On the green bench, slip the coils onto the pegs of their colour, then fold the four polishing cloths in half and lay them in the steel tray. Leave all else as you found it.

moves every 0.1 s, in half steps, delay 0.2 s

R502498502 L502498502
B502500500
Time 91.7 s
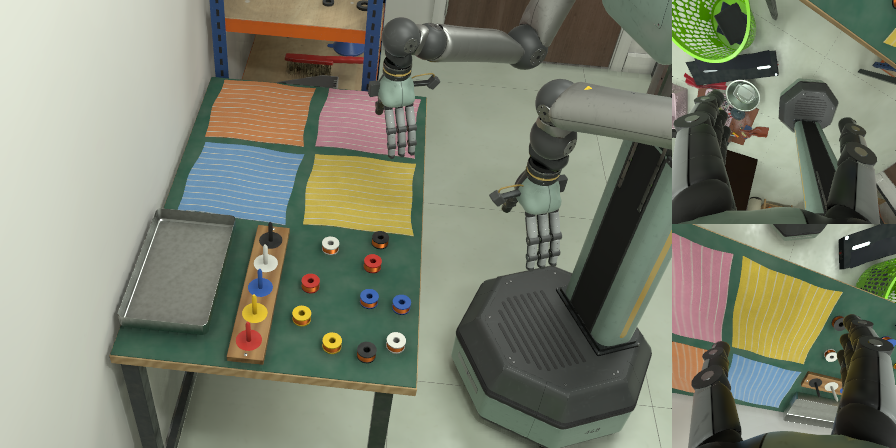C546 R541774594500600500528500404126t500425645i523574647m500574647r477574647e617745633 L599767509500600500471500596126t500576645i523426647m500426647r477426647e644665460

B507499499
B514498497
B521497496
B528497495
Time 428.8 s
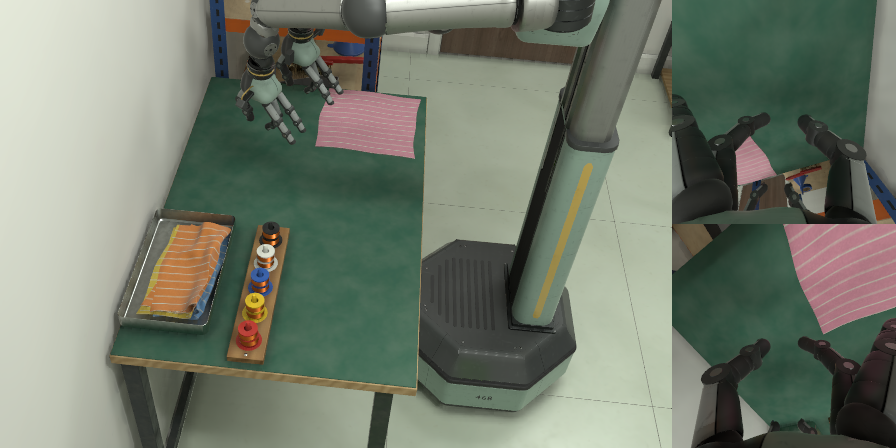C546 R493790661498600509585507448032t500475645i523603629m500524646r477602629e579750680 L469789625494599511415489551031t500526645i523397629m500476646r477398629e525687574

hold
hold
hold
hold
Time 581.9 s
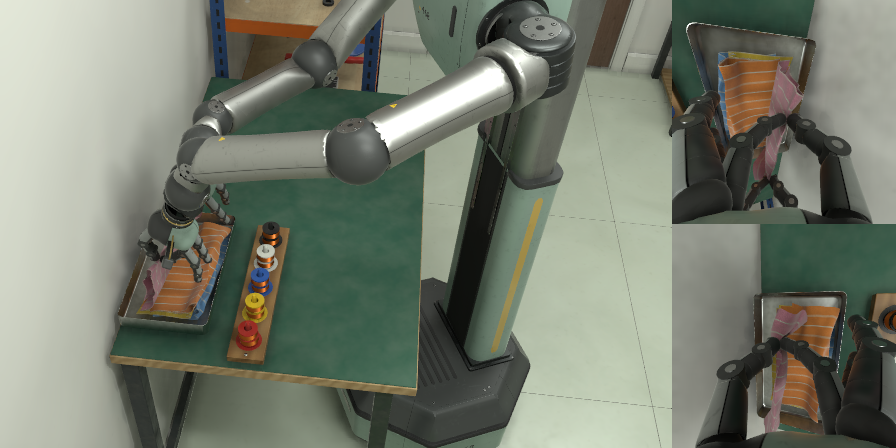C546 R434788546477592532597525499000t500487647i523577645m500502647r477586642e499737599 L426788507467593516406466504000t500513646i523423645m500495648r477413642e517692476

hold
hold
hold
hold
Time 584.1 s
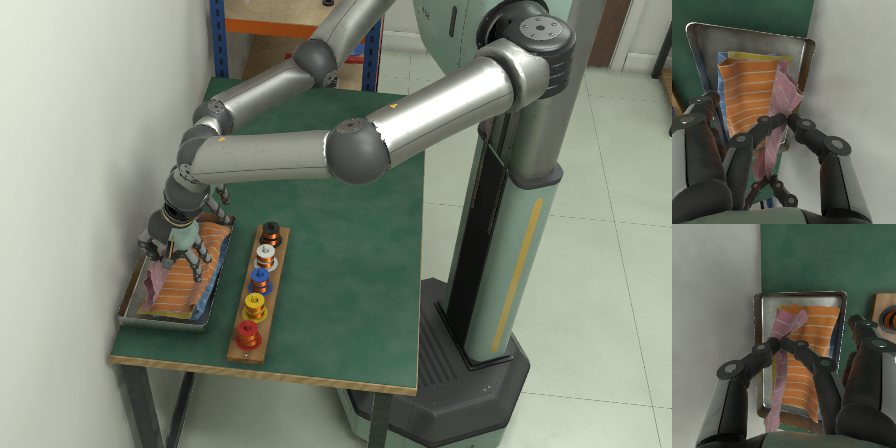C546 R434788546477592532597525499000t500487647i523577645m500502647r477586642e499737599 L426788507467593516406466504000t500512646i523423645m500495648r477413642e517692476

R490500505498498502500 L494502504
R492502503498498504500 L496504502
R496506502500500502500 L500506502
R500508502500500498500 L504508502498500498500
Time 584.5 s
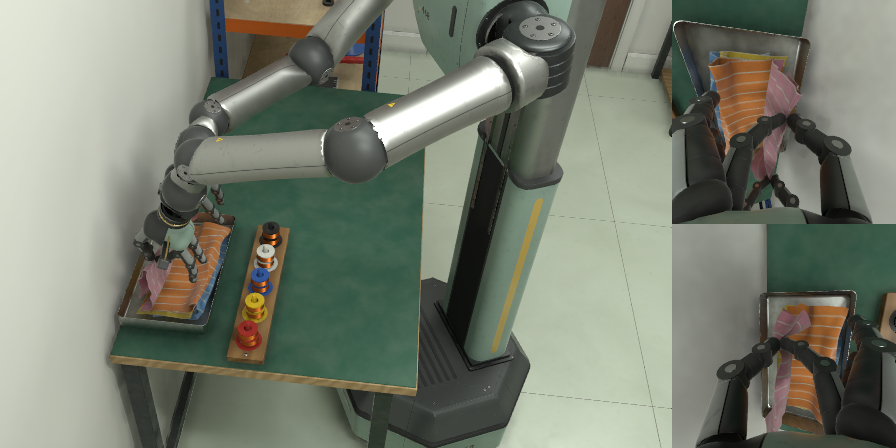C546 R431789546474591532596527500000t500487647i523577645m500502647r477586642e497736600 L424789507466593517406465504000t500512646i523423645m500495648r477413642e516693479

R506508502 L506510502
R508508501500500498500 L508508501500500496500
R508508501498502498500 L510506501
R510506501498502498500 L510504501500502496500
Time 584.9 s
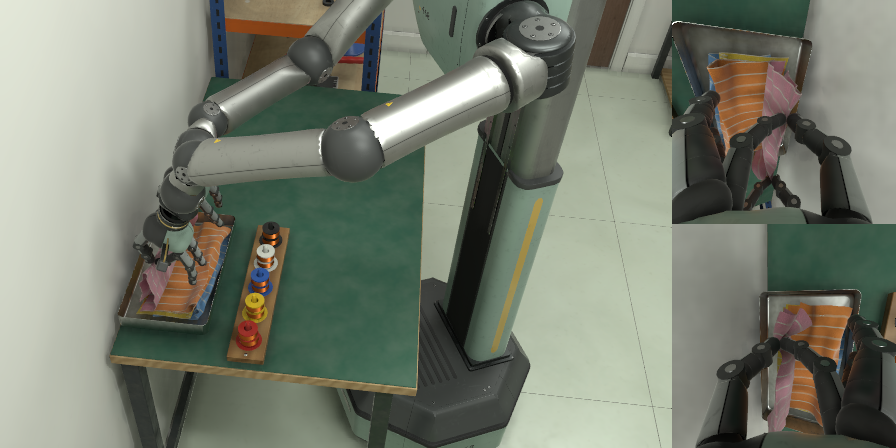C546 R431791546475591532596527500000t500487647i523577645m500502647r477586642e497736599 L424791507467593516406466504000t500512646i523423645m500495648r477413642e515694480

R510506503498500496500 L512506501
R510506501 L510504501500500496500
R510506501498502498500 L510506499500500496500
R510506501 L510504501
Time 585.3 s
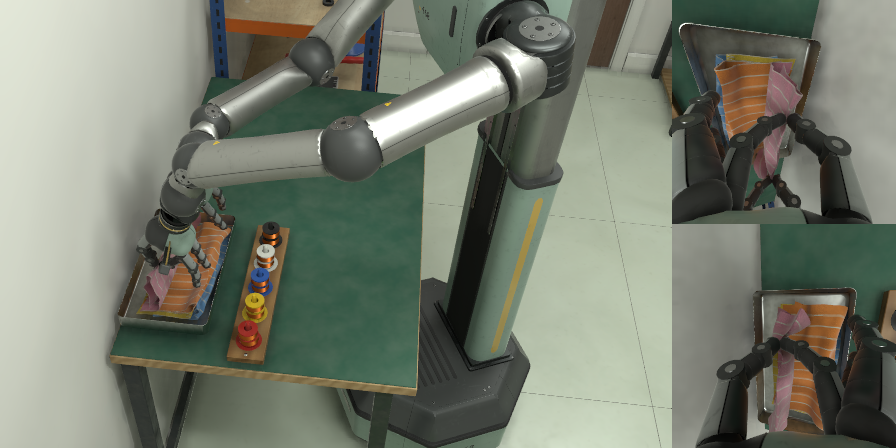C546 R432793546477592531597524499000t500487647i523577645m500502647r477586642e498737599 L426793507470594516405469505000t500512646i523423645m500495648r477413642e515694481

R506502504500500498500 L508502501498500498500
hold
R502498502
hold
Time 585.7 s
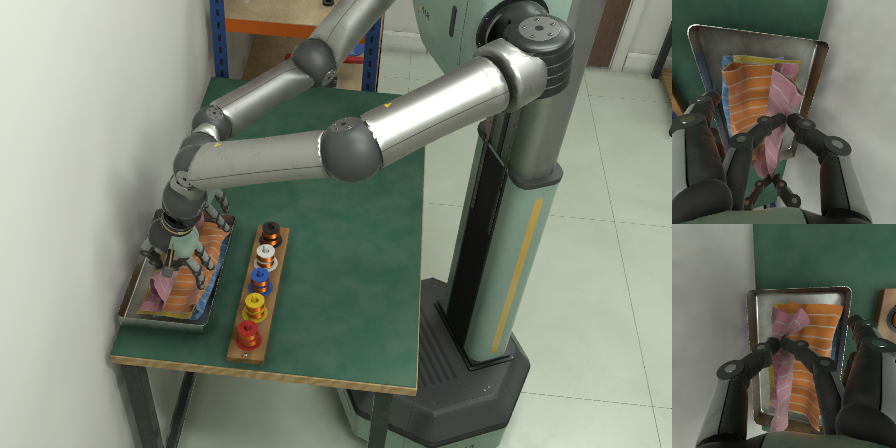C546 R434794546479593531597523498000t500487647i523577645m500502647r477586642e499737599 L427794507472595516404471505000t500512646i523423645m500495648r477413642e515695481

hold
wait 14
R500494502500500502500 L500492502500500502500
R496490502 L496484502500500504500
R494488504500500502500 L492480503500500506500
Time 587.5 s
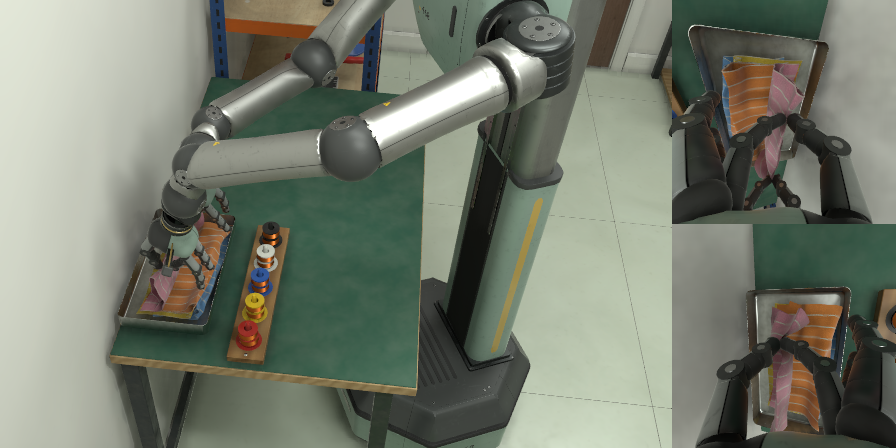C546 R434794546478593531597523498000t500487647i523577645m500502647r477586642e499737599 L427794507472595516405471505000t500512646i523423645m500495648r477413642e515695481

R494490504 L492482503500498506500
R494492502500500502500 L492486505502498506500
R494492502500498504500 L490488505502500506500
R496494502 L488492503500500506500
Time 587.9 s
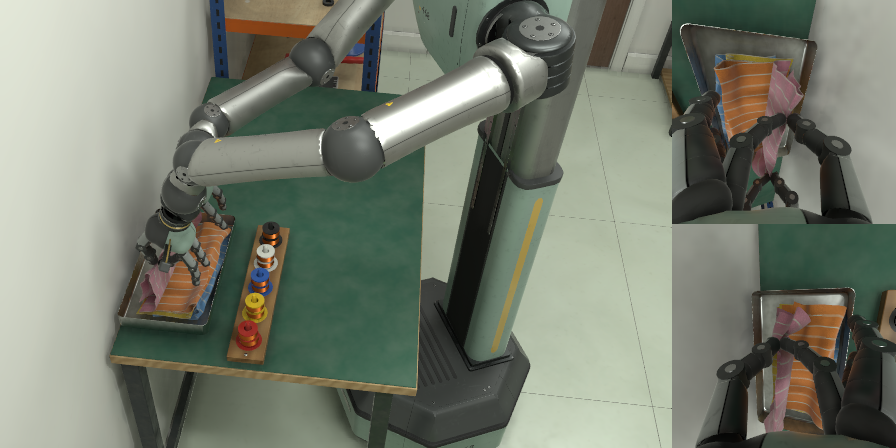C546 R432792546477592531597525498000t500487647i523577645m500502647r477586642e498736599 L424790507467593516406466504000t500512646i523423645m500495648r477413642e516693479

R496494502500500502500 L488494503500498506500
R496496502500500504500 L488496505500498506500
R496496504 L486496505500500506500
R496496504498498504500 L488498507500500506500
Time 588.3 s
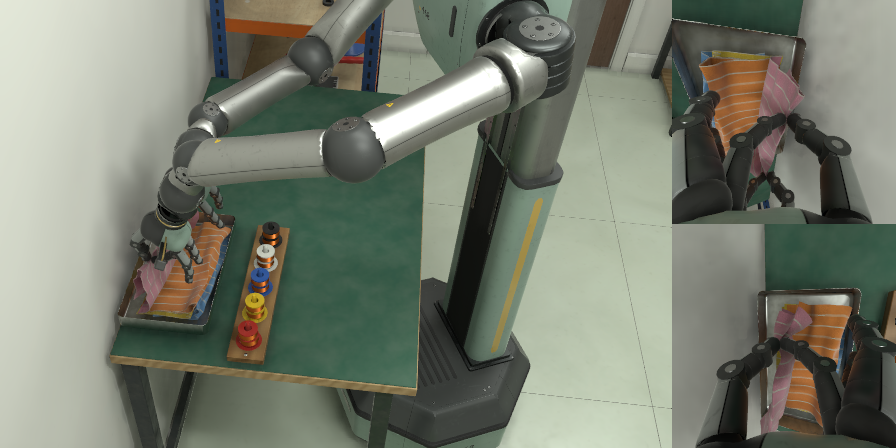C546 R430791546474592531596527499000t500487647i523577645m500502647r477586642e497736600 L421789508463592517407462503000t500512646i523423645m500495648r477413642e516694479

R496498502 L490500507500500506500
R498502502500500502500 L492502505
R498502502 L496504502
R502504502 L502510502
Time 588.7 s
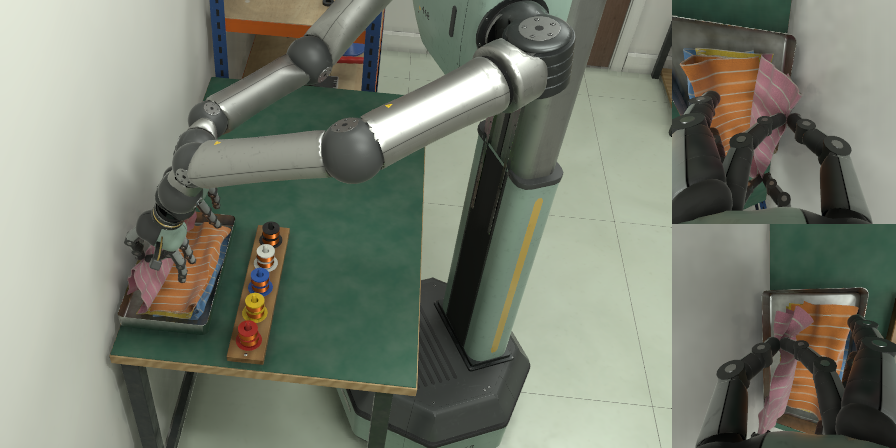C546 R429791546472591530596529500000t500487647i523577645m500502647r477586642e497736601 L418789508460590517409459503000t500512646i523423645m500495648r477413642e515695480

R504506502 L506512502
R506508502 L508510499500500498500
R508506503500500498500 L512508499498500496500
R510506503 L514508499498500494500
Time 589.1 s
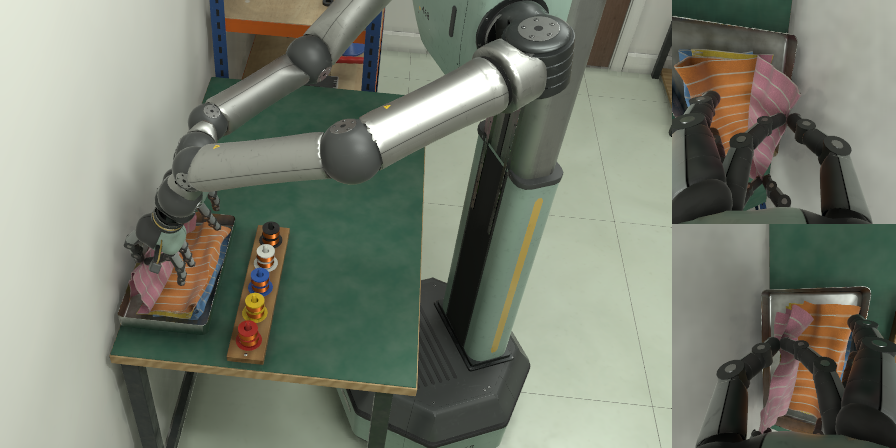C546 R429793546472591531596529499000t500487647i523577645m500502647r477586642e497736601 L419792508461590517409460503000t500512646i523423645m500495648r477413642e515696481

R510506501500500498500 L514508501500500494500
R510506499500500496500 L512506501500500496500
R510504501 L512506501500500496500
R508502501
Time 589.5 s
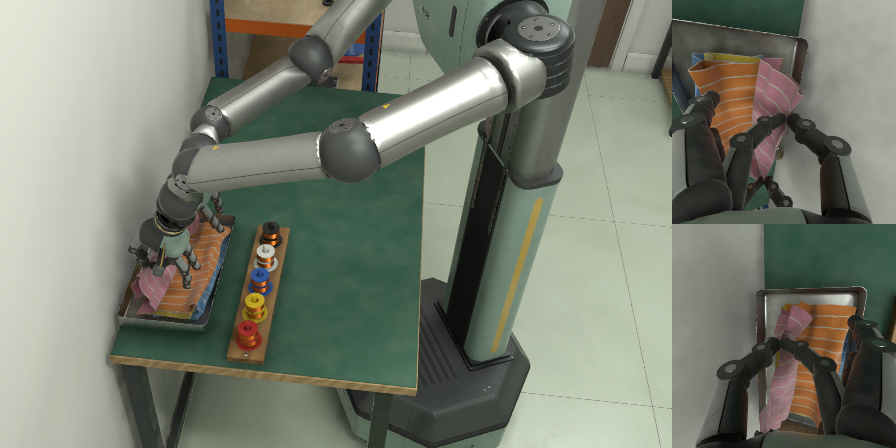C546 R431795546474592531596527499000t500487647i523577645m500502647r477586642e497736600 L421794508464592516407463504000t500512646i523423645m500495648r477413642e515697482

hold
hold
hold
hold
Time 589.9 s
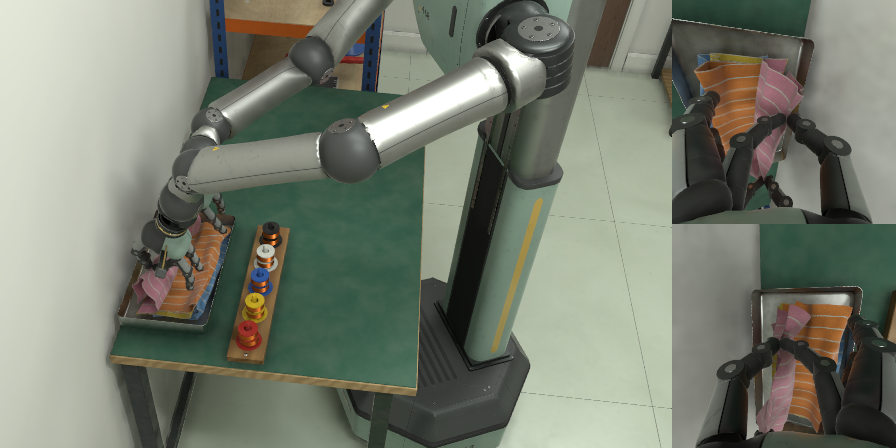C546 R432796546475592531596527499000t500487647i523577645m500502647r477586642e498737600 L422795508465592516407464503000t500512646i523423645m500495648r477413642e514697483

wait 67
R506500502498502498500 L508500501500502498500
R508504501498502494500 L512504501500502496500
R510506501498502494500 L512506499500500494500
R510504501498502494500 L514506499500500494500
R512504501498502494500 L514506501498502494500
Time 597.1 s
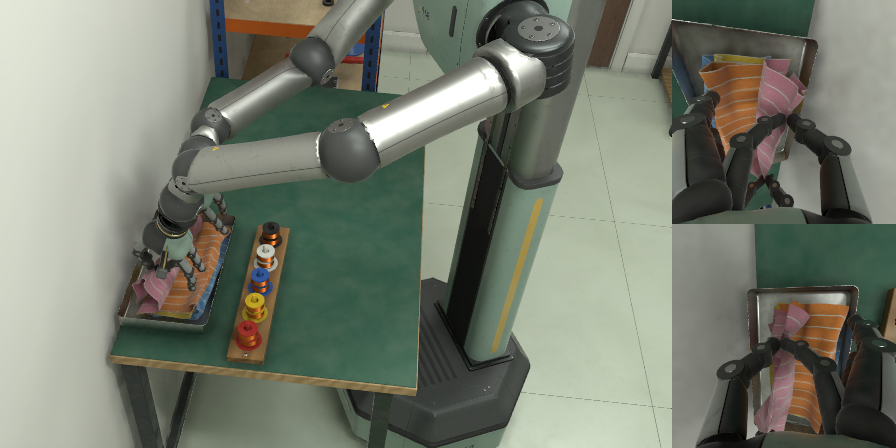C546 R433797546478593530597524498000t500487647i523577645m500502647r477586642e498737600 L423796508468593517406467504000t500512646i523423645m500495648r477413642e514697483

R512506501498502494500 L516506501498502494500
R512506501498502494500 L516506501500500494500
R512506501497502492500 L516506499500500494500
R514504501499502492500 L518506501498500496500
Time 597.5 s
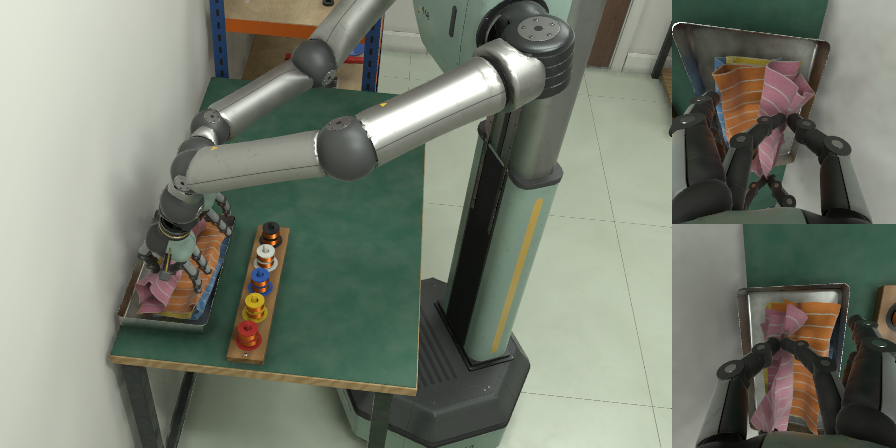C546 R435798546483594529598519496000t500487647i523577645m500502647r477586642e499737599 L426798507473595516404471505000t500512646i523423645m500495648r477413642e514697484

R514504501499502492500 L518506501498502496500
R512506501497502492500 L518506501498502494500
R512506503497502492500 L518506501498500494500
R514506503497502492500 L516506501498500494500
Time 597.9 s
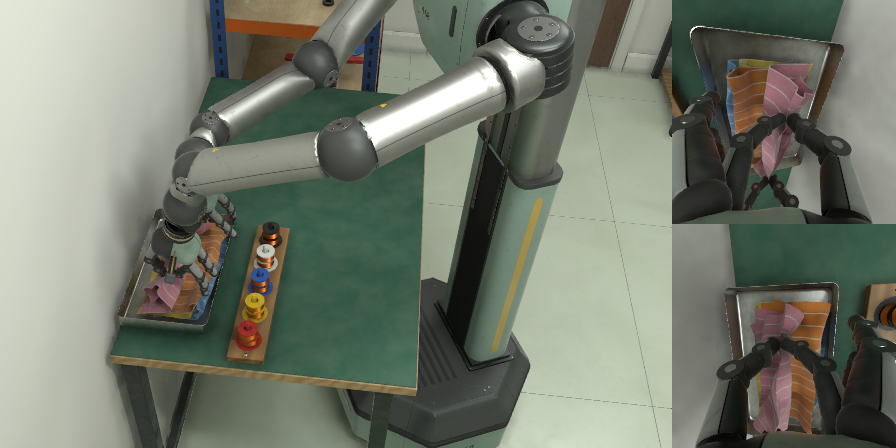C546 R438800545489596528599513494000t500487647i523577645m500502647r477586642e500737597 L429800507476596515403475506000t500512646i523423645m500495648r477413642e514698485

R514504501498502494500 L518506501498500494500
R514506501498502494500 L518506501498500494500
R516506501497502492500 L518506499498502494500
R516506501497502492500e506500496 L518504501498502494500
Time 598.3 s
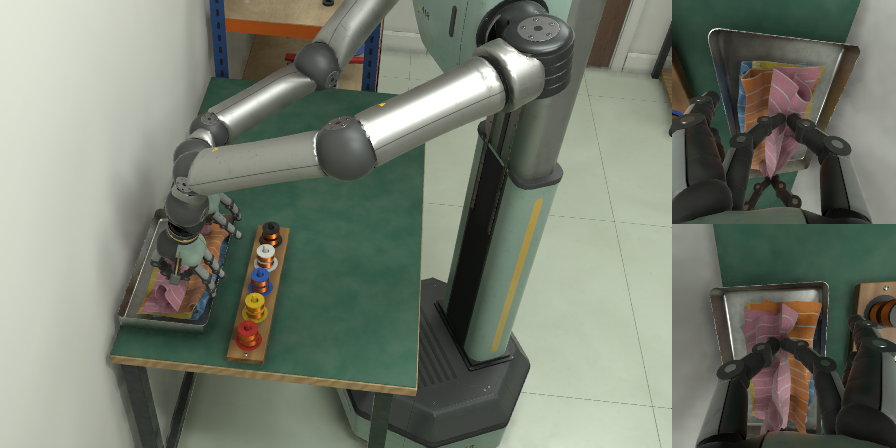C546 R440802545495596526599507493000t500487647i523577645m500502647r477586642e501738597 L433802507481597513402480506000t500512646i523423645m500495648r477413642e513698485

R516504501497502492500 L518504501498500494500
R516506503497502492500 L518504501498500494500
R514506503498502494500 L518504501498500494500
R514504501498502494500 L518504501498500494500
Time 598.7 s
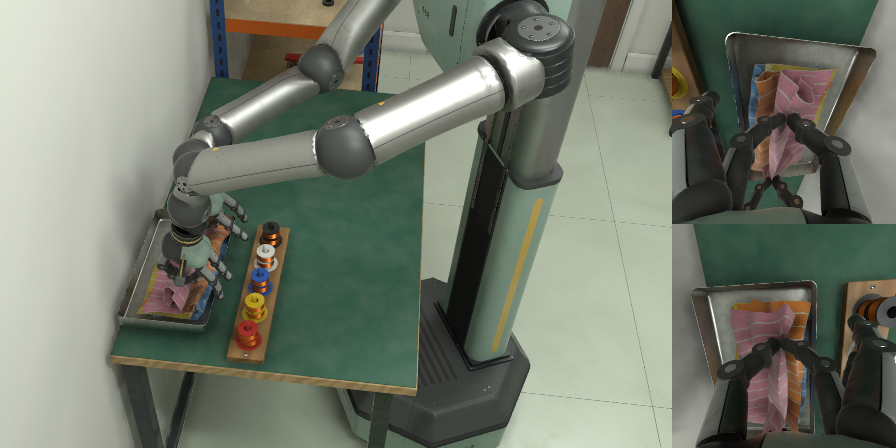C546 R443803545501597525600502491000t500487647i523577645m500502647r477586642e503738596 L436803506484598512402484507000t500512646i523423645m500495648r477413642e513698486

R514502501497502492500 L518504501498502494500
R516504501497502492500 L516502501498502494500
R514504501498502494500 L516502499498500494500
R512502501498502494500 L516502501498500496500
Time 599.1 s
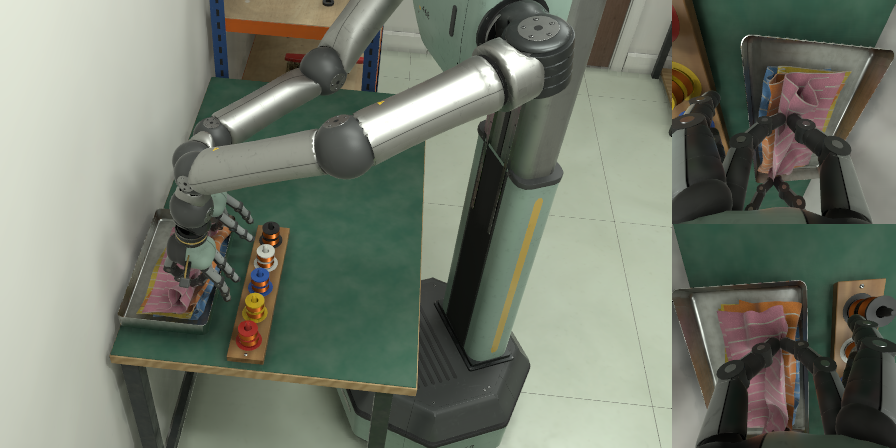C546 R446805545507597522599495489000t500487647i523577645m500502647r477586642e504739595 L439805506489599510401489509000t500512646i523423645m500495648r477413642e513698487

R512502501 L514500501498500496500
R508500501500500498500
R504498502500500498500 L504498502
hold
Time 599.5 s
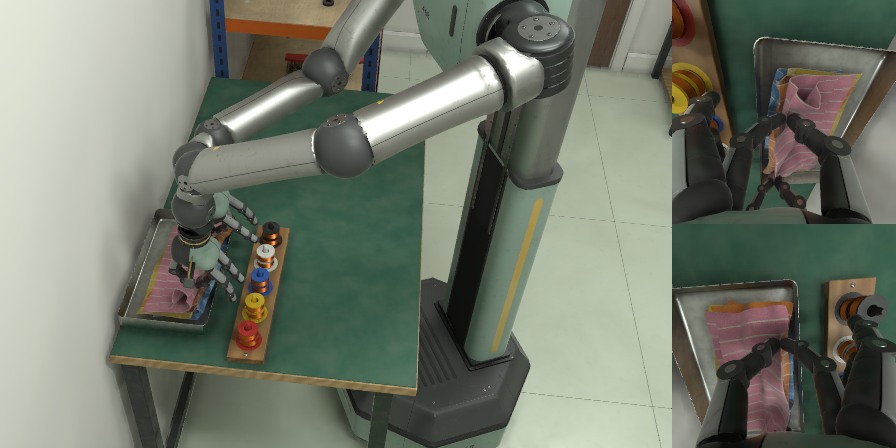C546 R448806545510597522599492489000t500487647i523577645m500502647r477586642e505739595 L442805506492599509401491508000t500512646i523423645m500495648r477413642e513698487

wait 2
Rt500510496i500503499m500490495r500504497 Lt500491496i500497499m500513493r500496497
Rt500503497i500511495m500501498r500508494 L502496502t500498497i500490495m500502496
Rt500495498i500520488m500513499r500514489 Lt500506499i500482490m500490498r500489492
Rt500492499i500518488m500516500r500513490 Lt500509499i500483489m500487499
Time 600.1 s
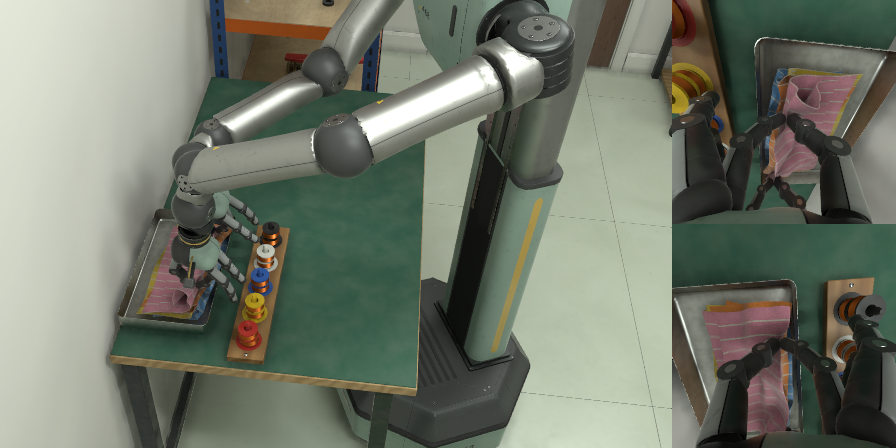C546 R448806544511597521599491488000t500487647i523579644m500502647r477587641e505739595 L442805506492599509401492509000t500512646i523421644m500495648r477413641e513699487

Rt500492499i500513491m500515500 Lt500509500i500487491m500486500
Rt500495500i500509493m500508501 Li500491493m500492500r500496497
Rm500503500 Lm500497500r500496496
Rr500504497 Lt500501500i500496497r500496496
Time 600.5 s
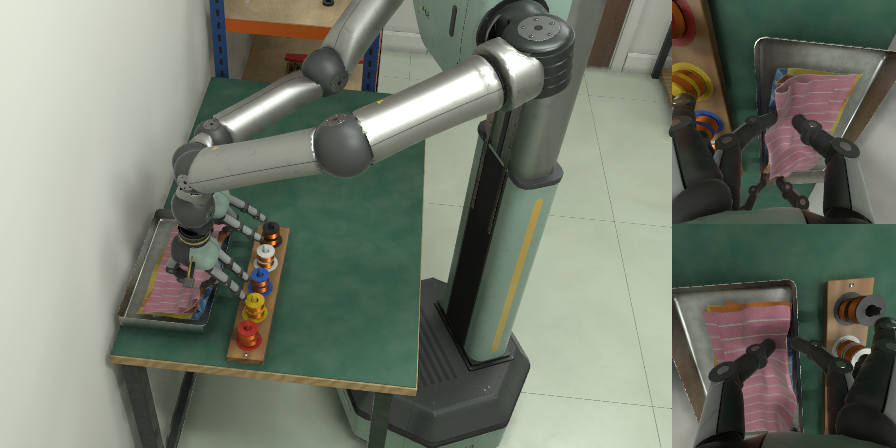C546 R448806544511597521599491488019t500480645i523600632m500517646r477596635e505739595 L442805506492599509401492509019t500519645i523403633m500482646r477403634e512698488

hold
Rr500504497 Lr500494495
Rr500504496 L504496502
Rr500504497
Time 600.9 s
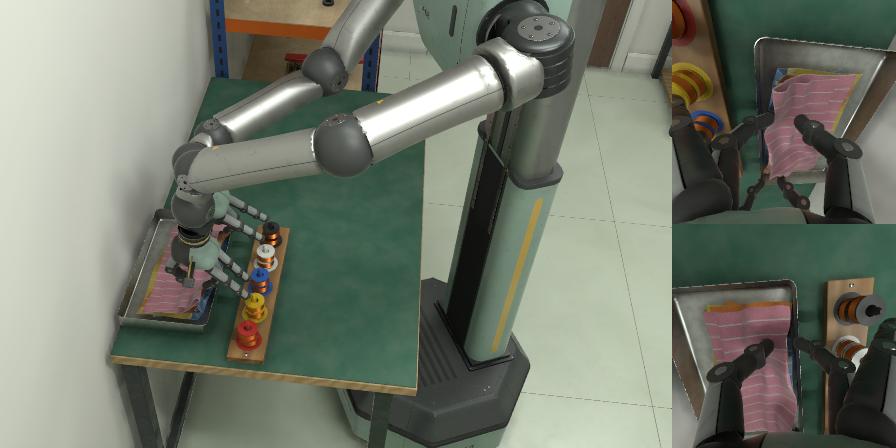C546 R448806545511597521599491488022t500479645i523602630m500519647r477599632e505739595 L442805506492599509401491509022t500521645i523397629m500481646r477403634e512698488

R502496502 L502496502
L502496502
hold
L504496502
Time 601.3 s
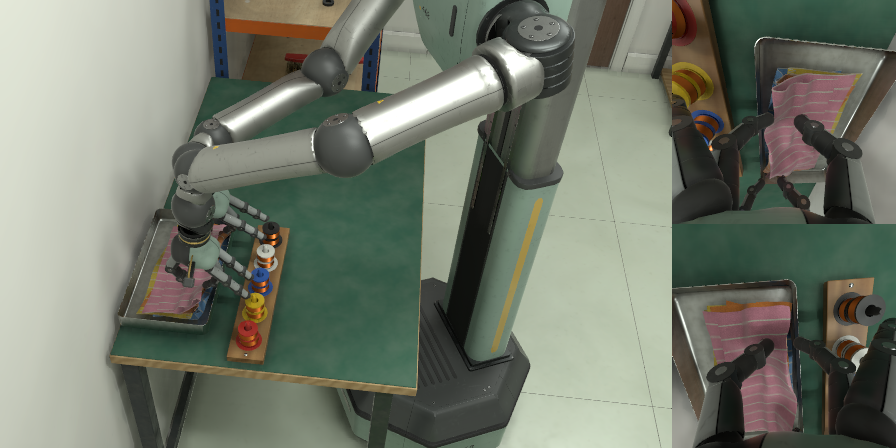C546 R448806544511597521599491488022t500479645i523602630m500519647r477602629e505739595 L442805506492599509401491509022t500521645i523397629m500481646r477397629e512698487

hold
R502496502 L502496500
L502496500
hold
hold
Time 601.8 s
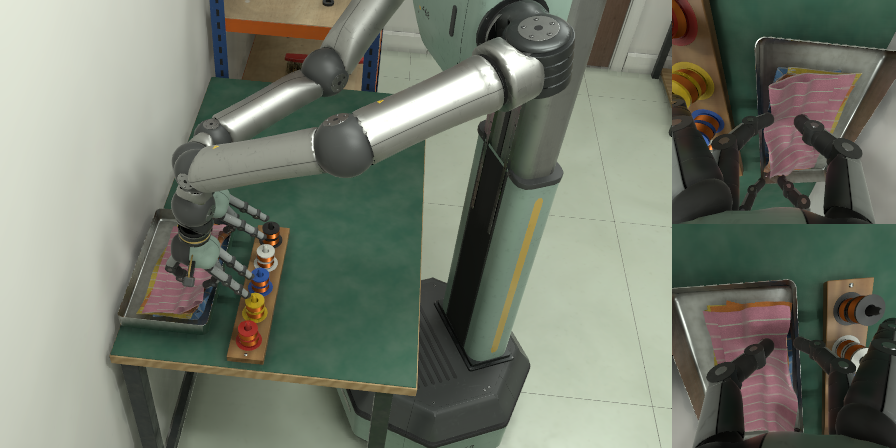C546 R448805544511597521599491488022t500479645i523602630m500519647r477602629e505739595 L442805506492599509401491508022t500521645i523397629m500481646r477397629e513698487

hold
hold
R502498504e502504502
Re506506502
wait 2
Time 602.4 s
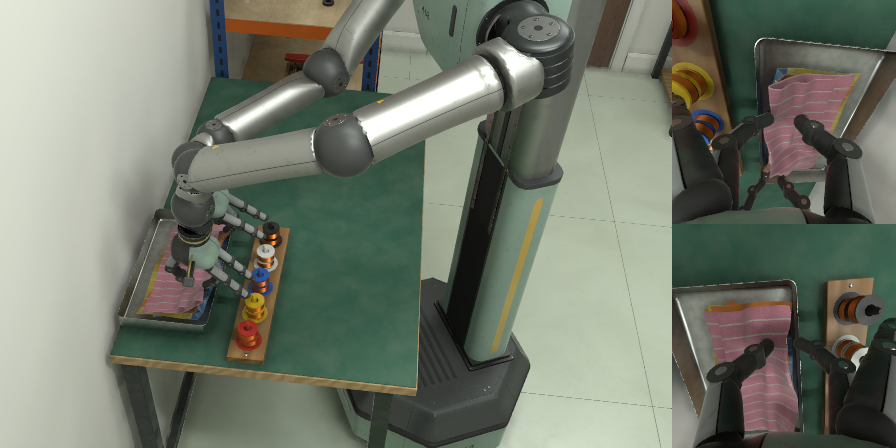C546 R448805545511597521599491488022t500479645i523602630m500519647r477602629e506741595 L442805506492599509401492509022t500521645i523397629m500481646r477397629e513698487

hold
R502488502 L502488502
R502476502 L504476502
R502470502 L504468502
